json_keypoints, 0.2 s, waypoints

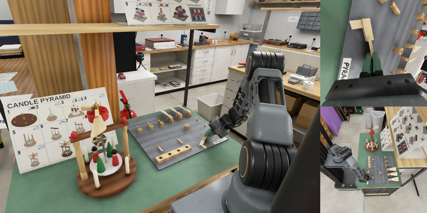R 476 -216 37, 45 47 -76, 61 46 64, 4. Base. Camera -103 389 622, 78 -42 -47, -47 -88 2
{"arm": {"points": [422.0, -272.0, 128.8, 468.7, -221.2, 29.9, 483.1, -210.4, 45.0]}, "base": [0.0, 0.0, 0.000]}

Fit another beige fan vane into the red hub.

{"arm": {"points": [421.9, -272.1, 129.0, 469.6, -220.5, 31.2, 481.8, -211.3, 44.1]}}
